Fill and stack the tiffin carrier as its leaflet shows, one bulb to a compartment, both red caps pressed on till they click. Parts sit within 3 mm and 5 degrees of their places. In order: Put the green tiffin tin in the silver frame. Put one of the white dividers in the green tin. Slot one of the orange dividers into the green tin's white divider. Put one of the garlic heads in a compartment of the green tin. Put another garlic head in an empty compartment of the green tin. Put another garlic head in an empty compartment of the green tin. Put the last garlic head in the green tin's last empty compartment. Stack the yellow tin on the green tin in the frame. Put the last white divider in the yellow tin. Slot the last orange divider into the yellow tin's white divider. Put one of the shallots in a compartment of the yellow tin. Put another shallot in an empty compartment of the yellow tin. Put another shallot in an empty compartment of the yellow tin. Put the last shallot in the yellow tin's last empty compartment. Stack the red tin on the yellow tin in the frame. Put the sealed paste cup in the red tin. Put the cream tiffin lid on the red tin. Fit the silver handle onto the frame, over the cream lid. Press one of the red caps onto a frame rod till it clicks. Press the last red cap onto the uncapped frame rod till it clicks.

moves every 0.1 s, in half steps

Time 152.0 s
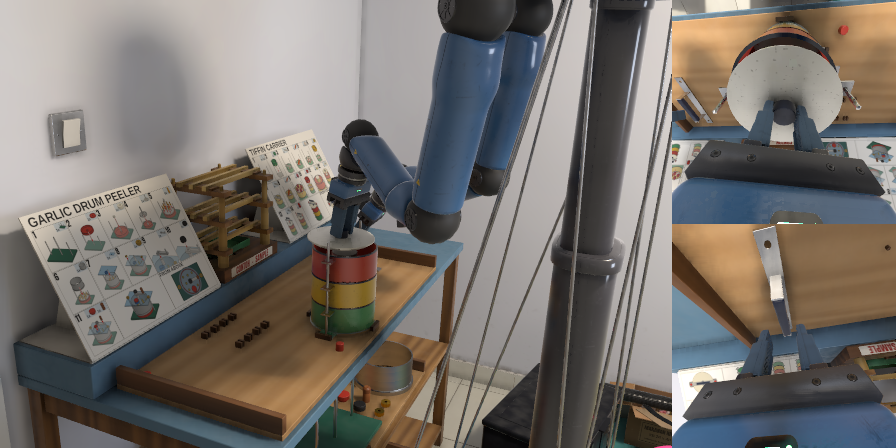C517 R516649697450584523459500409035e591584621 L507616606485598512437500422031e545583530

L515506494
hold
hold
hold
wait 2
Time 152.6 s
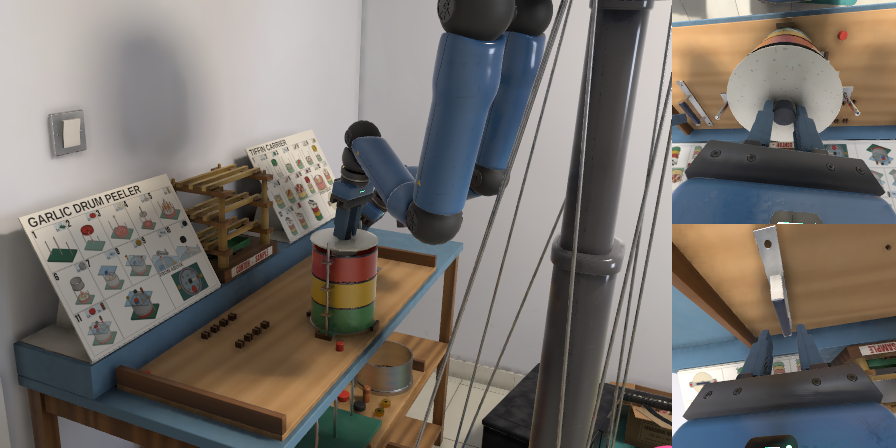C517 R516649698450584523459500409035e591584621 L508617606486598511437500422031e546583529

R500520500 L502504499499500498500
R502538499498502501500 L502508499498500497500
R501546497 L500514500
R500544500500500500465 L500516500
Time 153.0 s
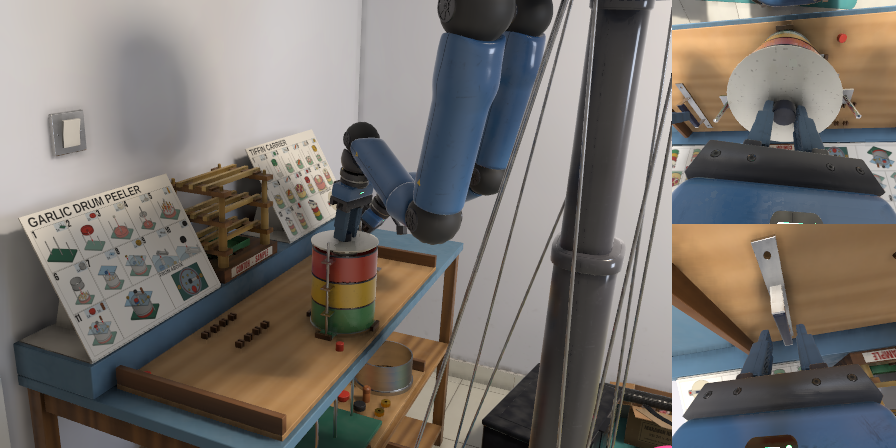C517 R516656697450584523458499409035e590584622 L508618606488599510437500422031e546583529

R500536500 L500518500
R500524500 L502516499
hold
R502504499
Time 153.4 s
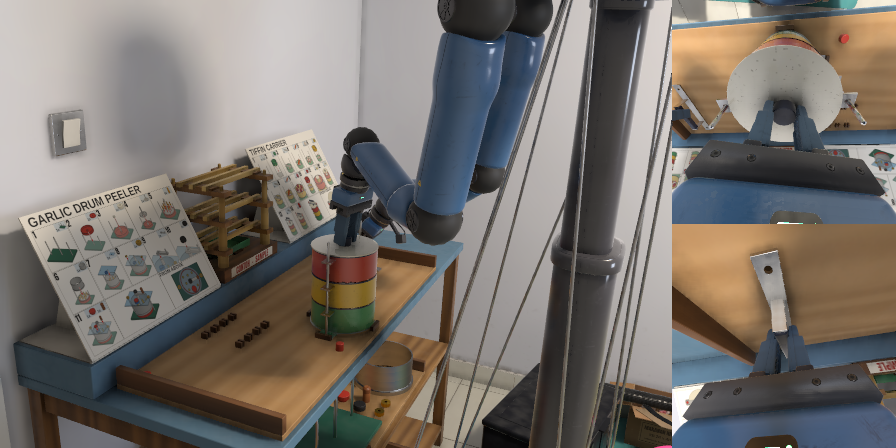C517 R516661697450584523458500409016e589583624 L508621606487599510437500422031e546583528

L500506500
hold
hold
L499506498500500500511
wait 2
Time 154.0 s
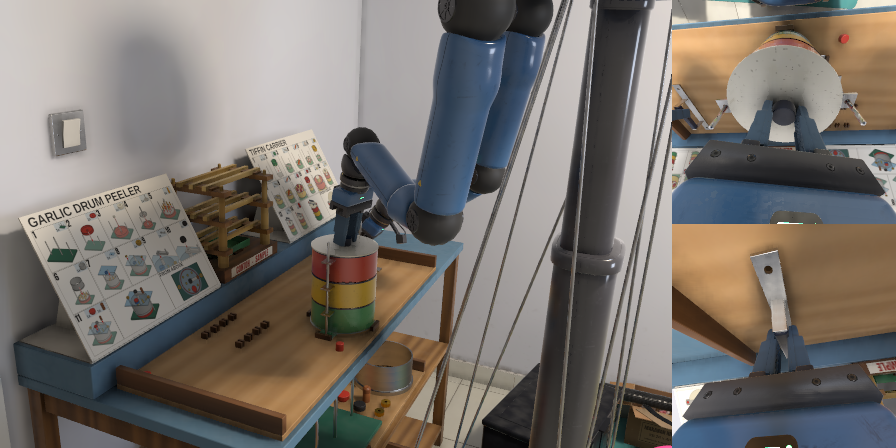C517 R517661697450584523458500409016e589583623 L508621606487599510437500422040e546583528

hold
R499492498 L500492500
R498474497499498498500 L500472500
R494452487501488497500 L502458496500502500500
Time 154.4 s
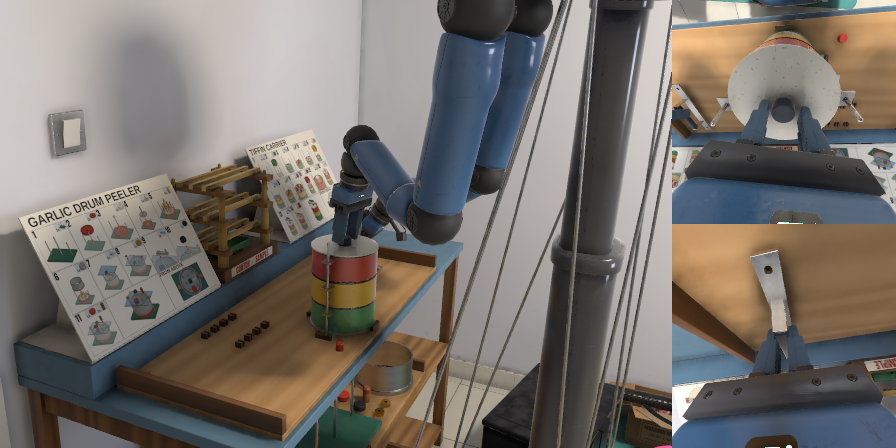C517 R516658697451584522459500409016e589584622 L508618606487599510437500422042e546583529

R489436466503472493500 L503452483503504501500
R485426447504462492500 L505454465505508504494
R483420436504454492500 L509466446505510504500
R482418432504450492500 L513488428501512502500
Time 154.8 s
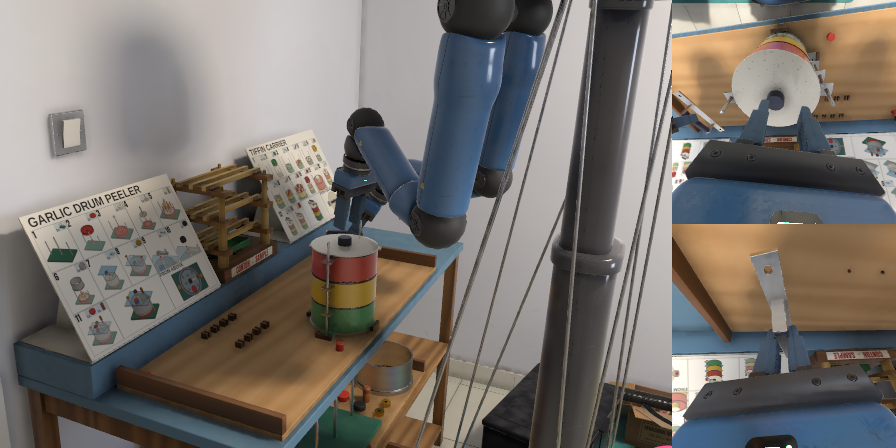C517 R514642687451587511485504401016e592584618 L509608598486598514433501426042e548584524

R481418433505450494500 L517514418498514501500
R481420430504450495500 L517542415497514499500
R482422428502448499500 L514568418496514498500
R481424423501448502500 L506588428497514499500
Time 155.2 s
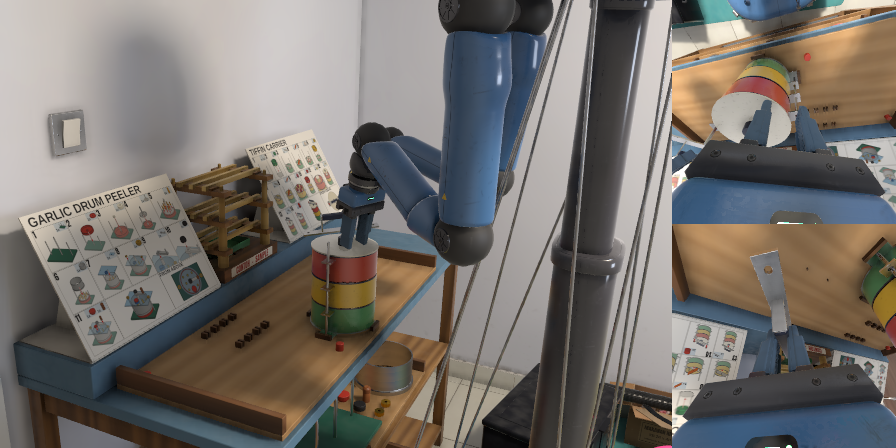C517 R510623671453588496523508403016e592584616 L512616580488598514425500434036e556585506

R482426420502448503500 L497604443497512499500
R484430416503448505500 L487612460499510498500
R485436411503450508500 L481610476500508500500
R485444404501452509500 L481600486
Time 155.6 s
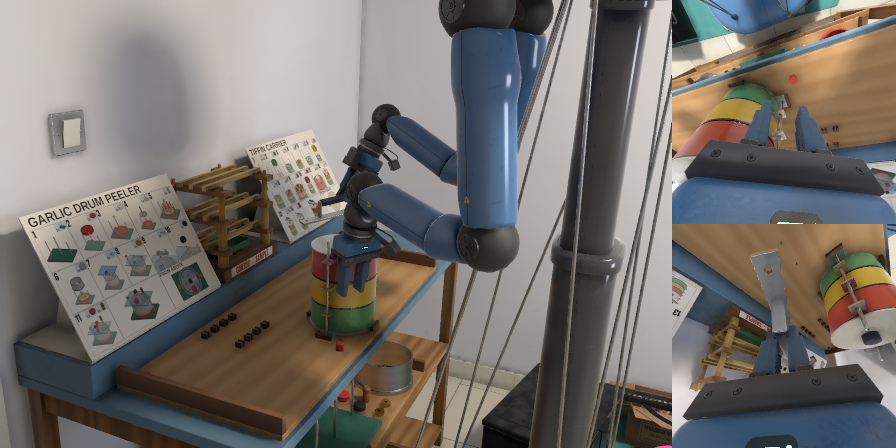C517 R507607653455587481557512419016e591584616 L510639570490599514420500440036e563583498

R489452396500452507500 L481584494501502502500
R494464390496454505500 L483568497501504502500
R502476387491458501500 L487552499
R509490394489464495500 L492534498
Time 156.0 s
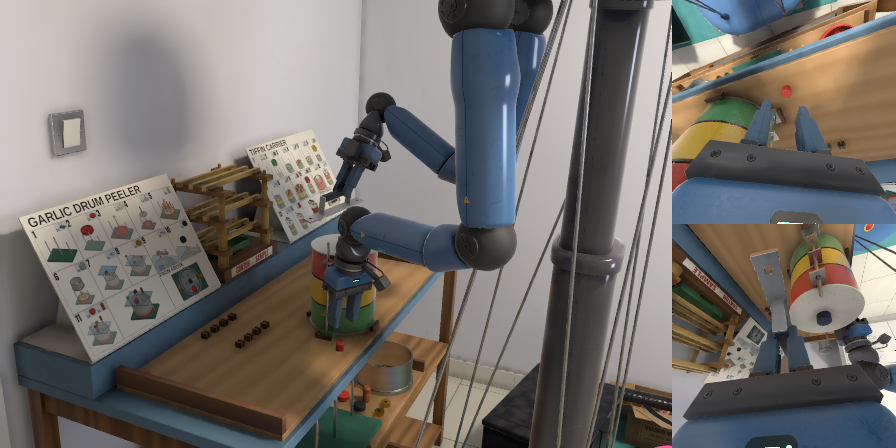C517 R505599629461585465581513442016e591585614 L507655569490598514418500442036e562584500

R514502410489470491500 L494520499
R514510429489478491500 L497512499
R515514448489486491500 L498506501
R512514465491492494500
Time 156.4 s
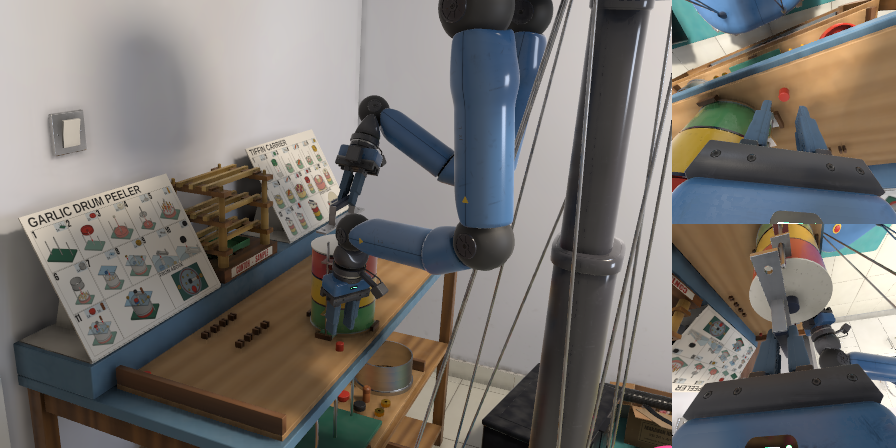C517 R509600613475584453590503456016e591585613 L506658569490598514419500442036e562584501

R508512480495494496500
R504508488
hold
hold
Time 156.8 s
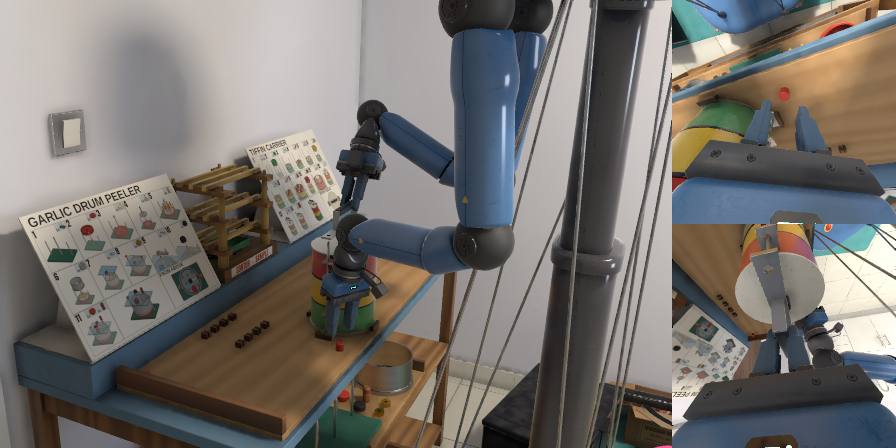C517 R510602610477584451591500459016e592585612 L506658569490598514419500442036e562584501

hold
hold
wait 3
R500504500 L502520499
R503508501 L504538499500502500500
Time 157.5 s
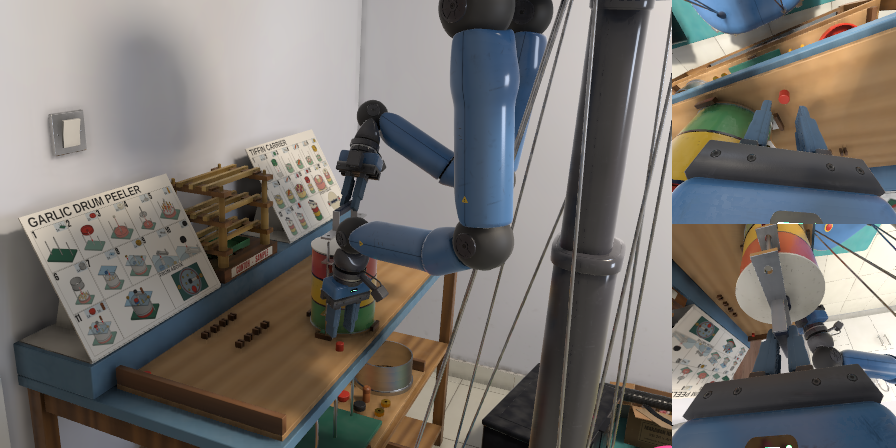C517 R510602610477584451591500459016e592585612 L506660569490598514418500442036e562584501

R503512501501500497500 L503544501
R500518500 L500542500
R500522500500500500500 L500534500
R500522500 L500522500500500500464
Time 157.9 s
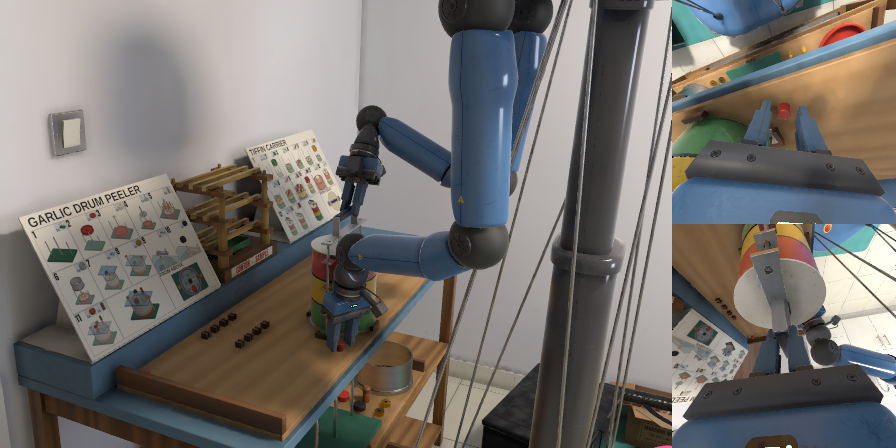C517 R510606610478584450591499459016e593585612 L506668569490598514418500443036e560584503

R501520502 L500512500
R501516502
R501510502
hold
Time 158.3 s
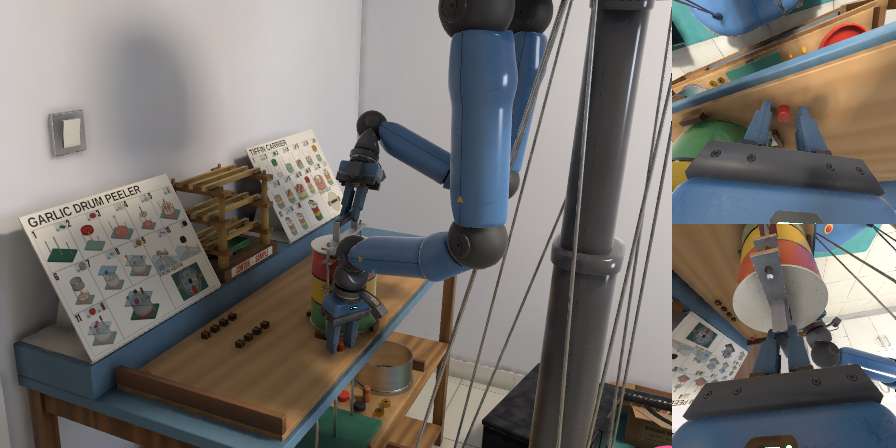C517 R510608610478584450591500459016e594585611 L506669569490598514418500443036e560584504

hold
hold
hold
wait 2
R499504503502500499512
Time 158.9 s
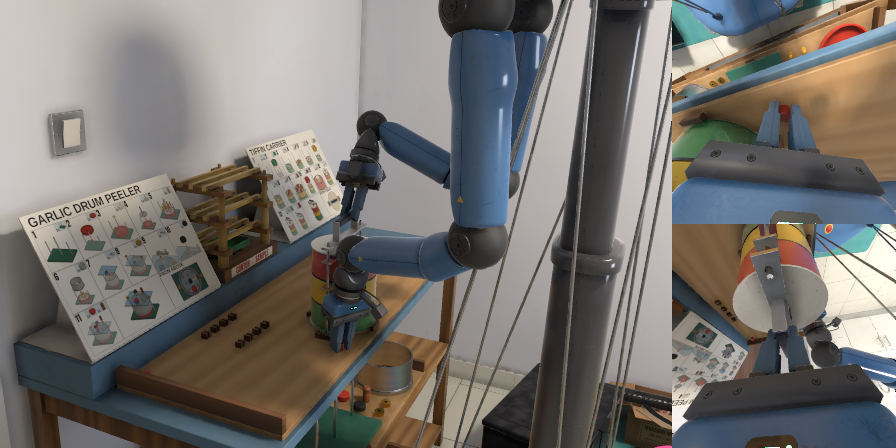C517 R510608610478584450591500459016e594585611 L506669569490598514418500443017e560584503

hold
hold
hold
R500492500 L500492500
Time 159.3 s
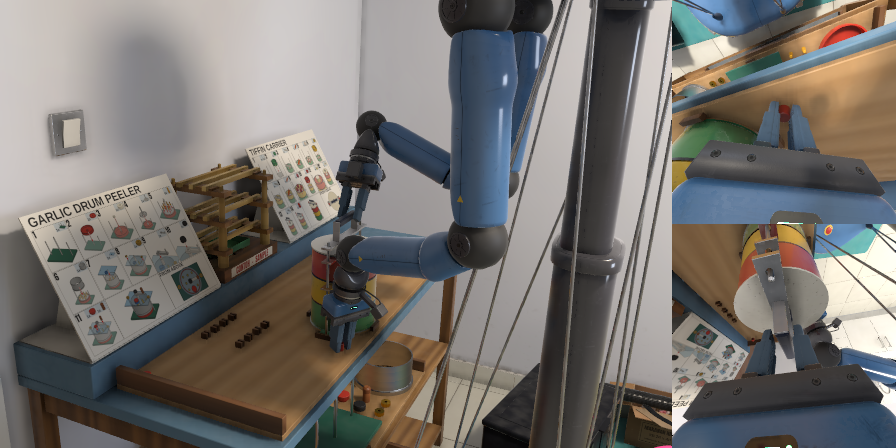C517 R510608610478584451591500459028e594585611 L506669569490598514418500443017e560584503

R501474497 L500472500
R500460500501502502500 L503446498500502500500
R501454504505508504500 L508420497500508500500
R502454518508516504540 L509400496501512502500
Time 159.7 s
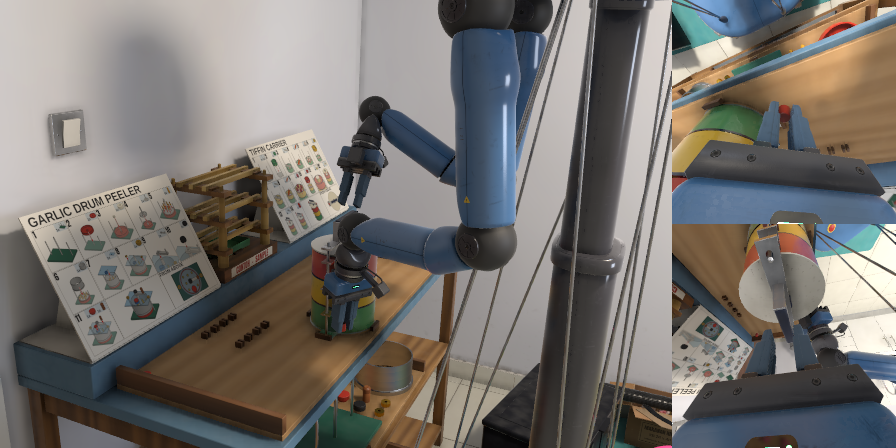C517 R510599611474585454589503455028e592585612 L507654569490598515416500446017e563584500

R504458538509526506540 L509386496501512502500
R508472560511534505540 L507382500500512500500
R510490578510540500540 L501380509499514498500
R511508590508542494540 L492386520499514498500
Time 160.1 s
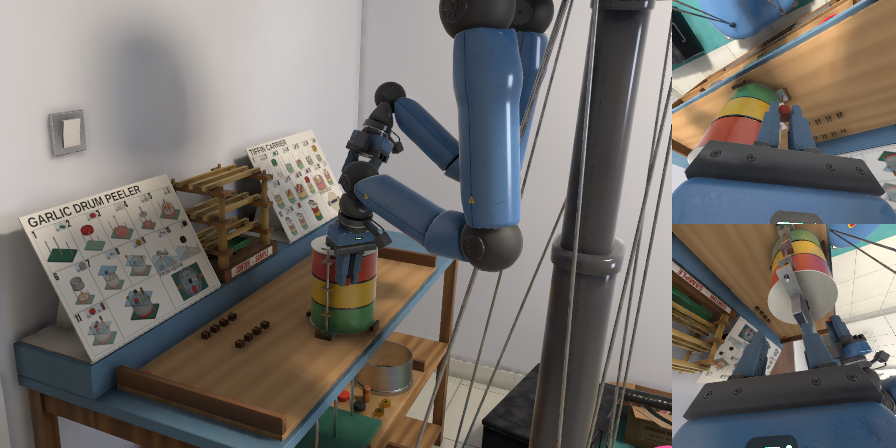C517 R512593625462587469574508433056e594585612 L508627569491598516411500455017e564583498

R514526595505542489540 L482396534499514498500
R517540595501544487531 L475418544497514499500
R523546593500546486500 L469444553497512499500
R530548589501546484500 L469468550499508498500
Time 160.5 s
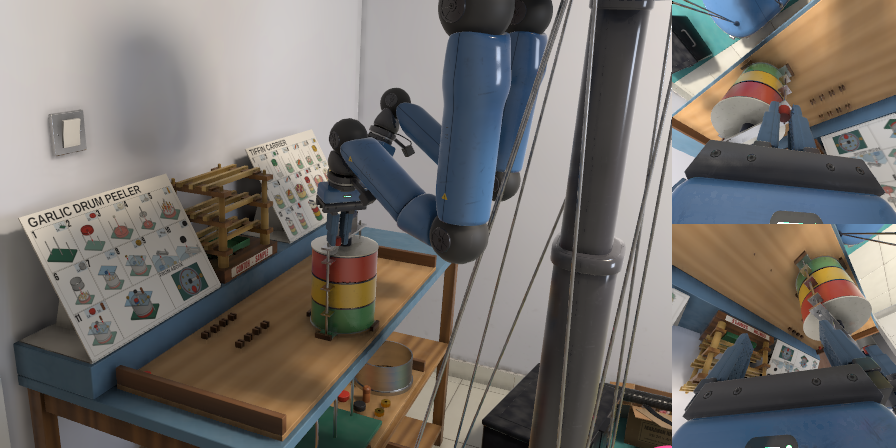C517 R516600644463591481551503414094e595585612 L503611578493598516407499462017e554585511

R538550583500546483500 L474484540500506500500
R546550578500546483500 L480494528
R552550571500548483500 L488500518
R555548566500548483500 L494502509
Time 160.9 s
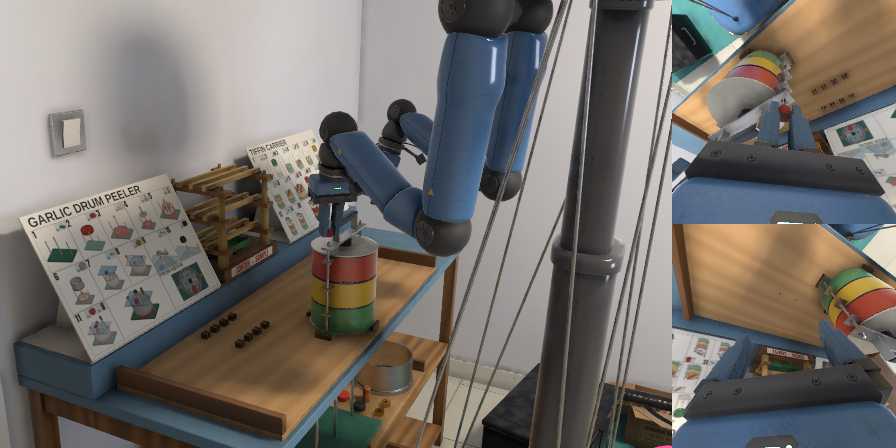C517 R527612663471596494513498401094e596585613 L499609585493599516406499465017e548585518

R555546562501544484500
R549542554503538486500
R543536545502532489500
R535528537502526492500
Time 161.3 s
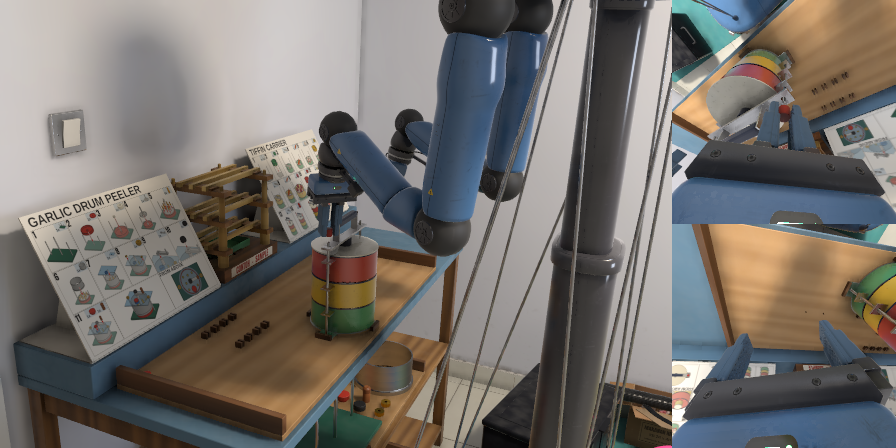C517 R537619674479598502485498401094e596585612 L498609585493598516406499465017e548585518

R525522529503518493500
R516516520501512494500
R509512513501508497500
R505508507
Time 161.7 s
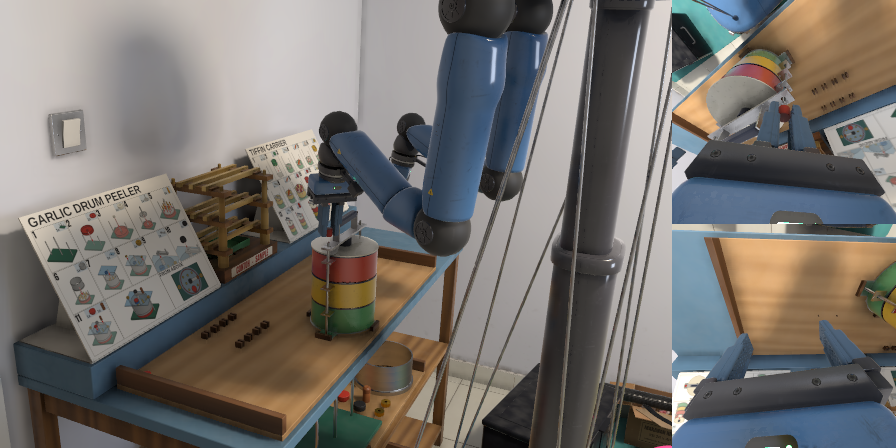C517 R541622678482598504477500403094e596585613 L498609585493598516406499465017e548585518

R502504503
hold
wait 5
L502506499502500499500
L505510497
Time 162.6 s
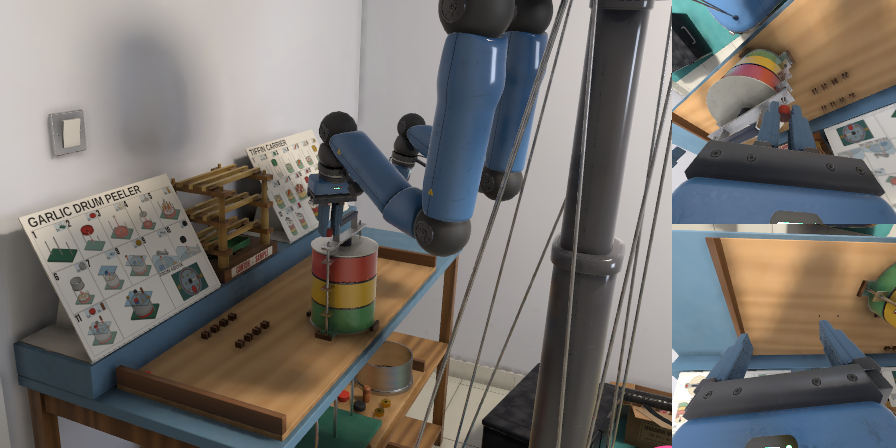C517 R541622679482598504477500403094e596585613 L499609585494598517406500465017e548585518

L503514498
L502518499
L500522500
L500524500
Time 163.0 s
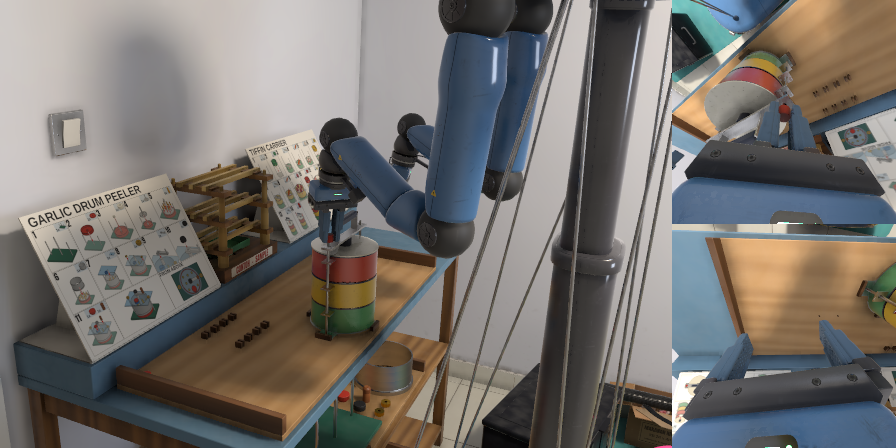C517 R541622679482598504477500403094e596585613 L499613585494598517406500465017e549585517

L500522500
L500522500
L502516499
L502516499499500498500
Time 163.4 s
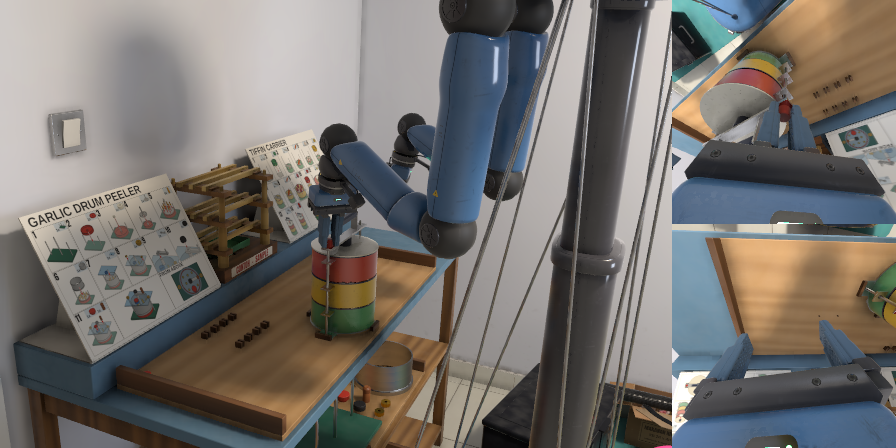C517 R541622679482598504477500403094e596585613 L499615585493598517406500465017e550585516

hold
hold
L502510499
L502504499
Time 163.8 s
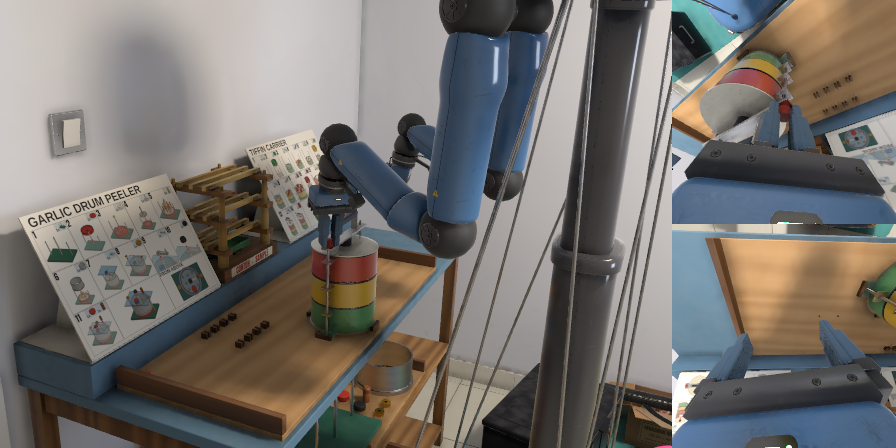C517 R541622679482598504477500403094e596585613 L499615585493598517406500465017e550585516

L502502499
L502500499
hold
hold
hold
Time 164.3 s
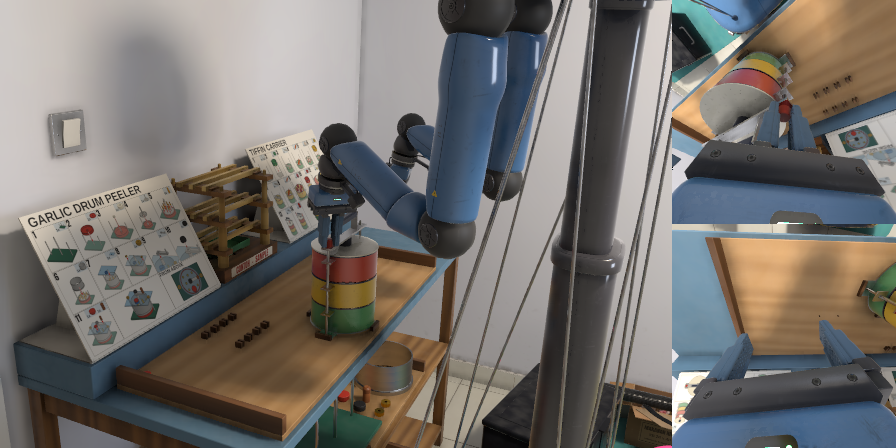C517 R541622679482598504477500403094e596585613 L499615585494598517406500465017e550585516

L502500499499500498510
hold
hold
hold
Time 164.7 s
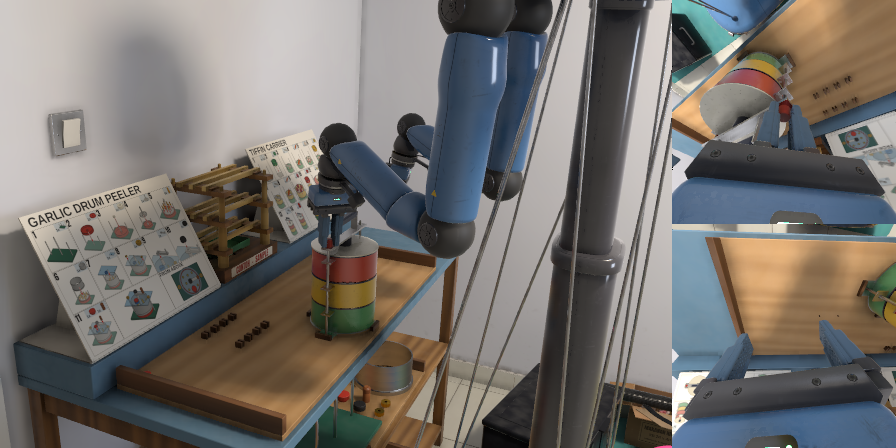C517 R541622679482598504477500403094e596585613 L499615585494599516406500465021e550585516

hold
hold
L500492500
L500474500
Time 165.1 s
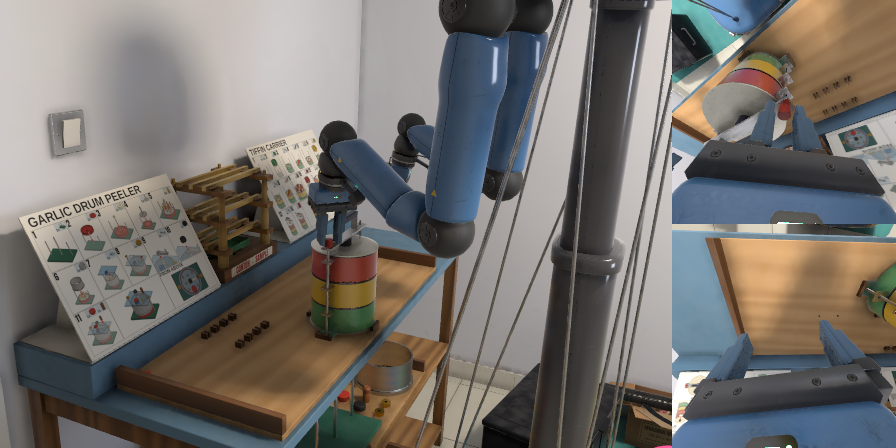C517 R541622679482598504477500403094e596585613 L499613585494599516406500465027e549585517

L492464496501496502500
L478464489502490503500
L456468479502478506500
L431470467501466509500
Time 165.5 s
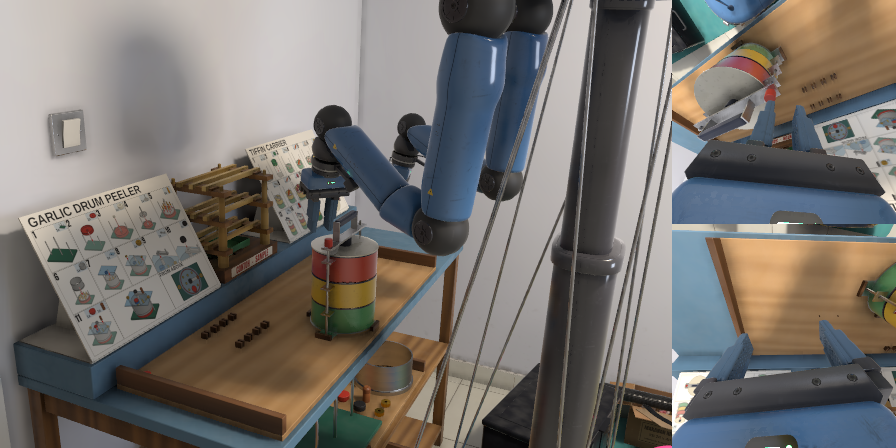C517 R541622679482598504477500403094e596585613 L492605581489598516412498453027e547584519

L413474458502458511500
L404482452504452512500
L403494450505450511500
L403506448506448508500
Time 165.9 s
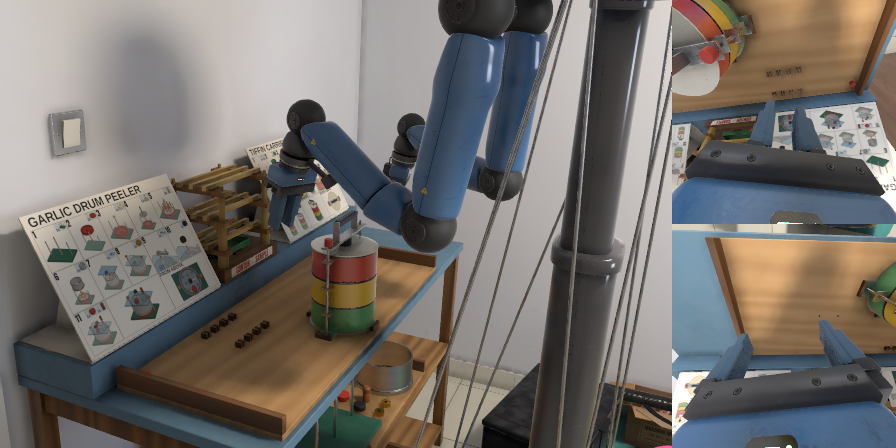C517 R541622679482598504477500403094e596585613 L471601571476596513435494425027e542584520

L406522448503448505500
L412540449501448502500
L417554450502448499500
L423564451502448499500
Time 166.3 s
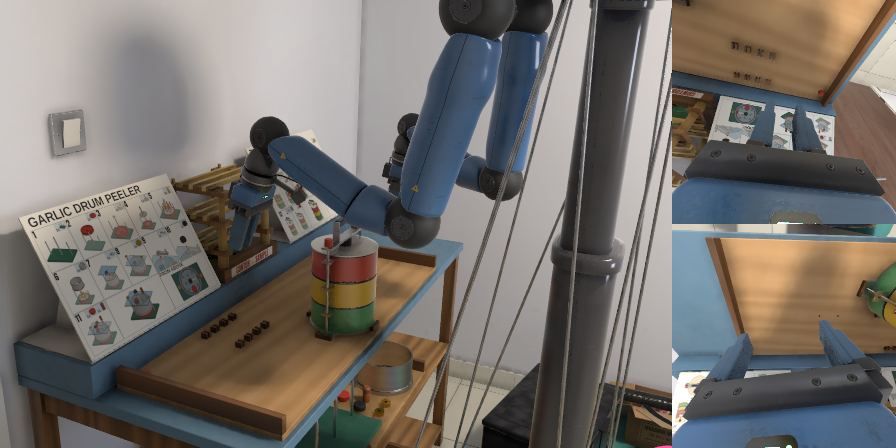C517 R541622679482598504477500403094e596585613 L452610559472596505469496405027e535583522

L427568453500448500500
L429570454499448498500
L429568454500448500500
L428564455499446503500
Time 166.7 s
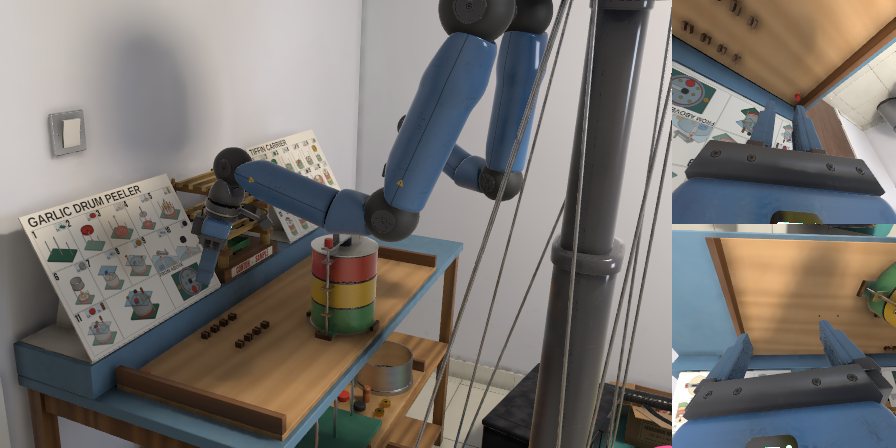C517 R541622679482598504477500403094e596585613 L436625549474596494509496400027e526580523

L427560453499448506500
L425556455501450509500
L433550459501454509500
L442544465501462509500
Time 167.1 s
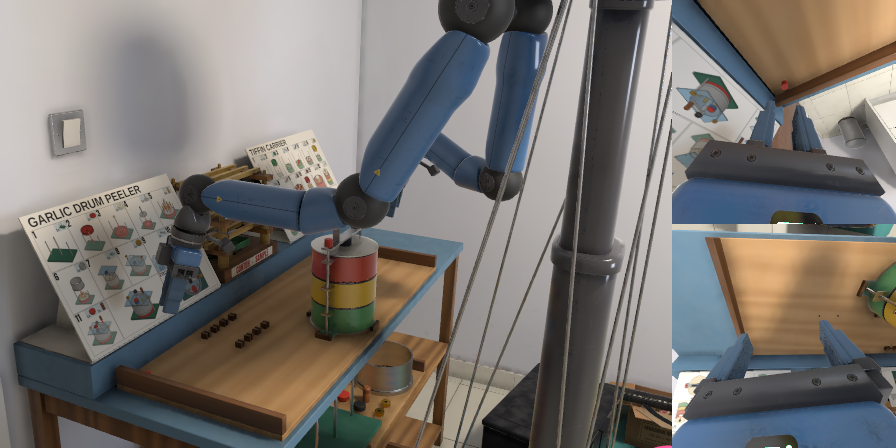C517 R541622679482598504477500403094e596585613 L420636539473595484544498410027e513575525

L452538472501472509500
L465530481502480506500
L475520485501486504500
L484514491499492503500
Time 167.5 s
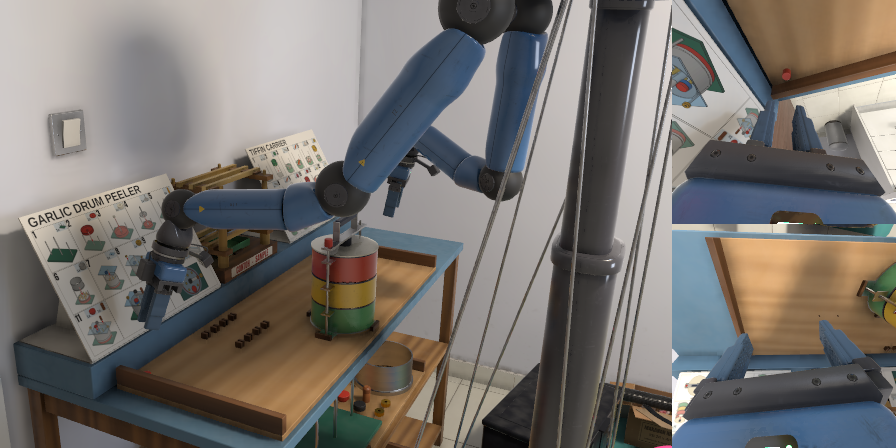C517 R541622679482598504477500403094e596585613 L413641535472594481557500418027e505570525

L493510497
L497504499
hold
hold
hold
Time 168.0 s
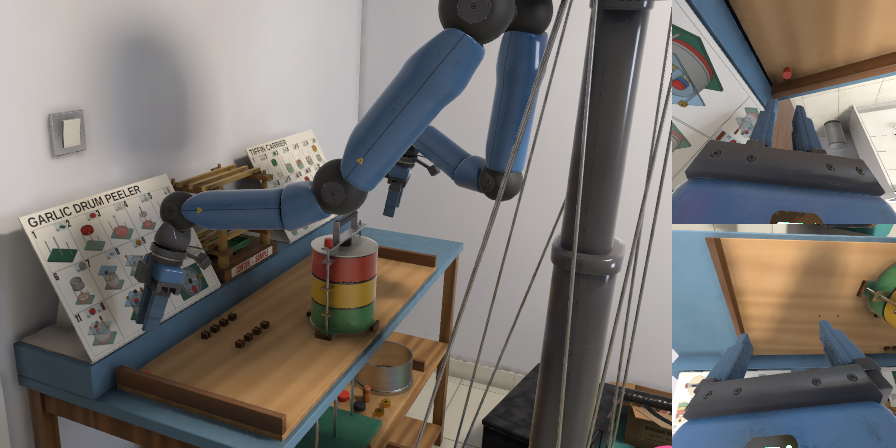C517 R541622679482598504477500403094e596585613 L412642534472594480557500418027e504569525

R500506500 L500508500
R500520500e498516501 L500520500500498500500e502518499
R500536500e498534501 L500536500e503536501
R500548500e498542501 L500550500500500500500e502544499
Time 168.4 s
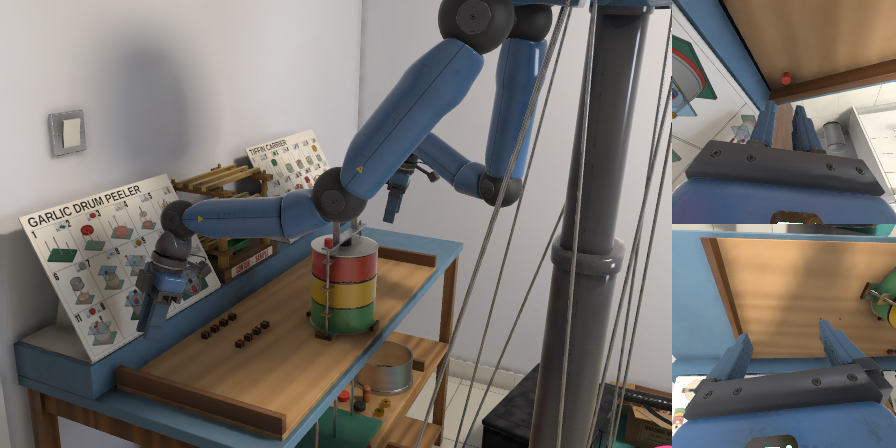C517 R541627679482598504477500403094e596589613 L412646534472594480558500419027e503573525

R500552500e500540500 L498552501e500540500
R500548500e500540500 L498548501e500540500
R500538500e498540504 L500538500e504542499
R500524500e496536505 L500524500e506540498
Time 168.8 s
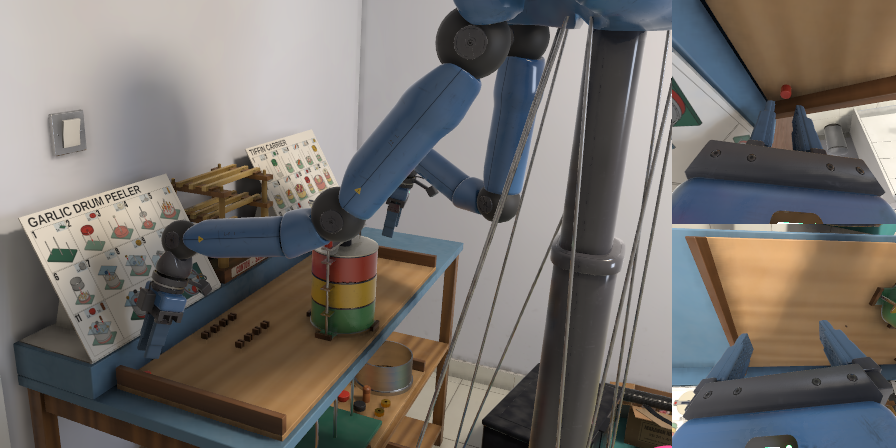C517 R541637679482598504477500403094e596598613 L412656535472594480558500418027e503582526

hold
hold
hold
hold
hold
